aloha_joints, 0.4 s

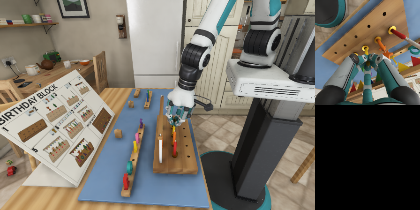R joints -52 23 123 -17 25 53, 379 356 121, 20 5 -98, 95 23 21, 6, tips 0 -10 147, 10 -3 148, 7 10 147, -7 10 147, -11 -3 147. Torso joints 766. Base. Camera 311 825 473, 25 -83 -51, -96 -27 -2
[-0.905, 0.407, 2.141, -0.297, 0.444, 0.932, 0.04, 0.000, -0.010, 0.147, 0.010, -0.003, 0.148, 0.007, 0.010, 0.147, -0.007, 0.010, 0.147, -0.011, -0.003, 0.147, 0.766, 0.000, 0.000, 0.000]

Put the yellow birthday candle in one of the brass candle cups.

[-0.909, 0.431, 2.142, -0.338, 0.423, 0.983, 0.00, 0.000, -0.004, 0.144, 0.002, 0.000, 0.144, 0.003, 0.006, 0.144, -0.001, 0.002, 0.142, -0.006, -0.001, 0.144, 0.766, 0.000, 0.000, 0.000]
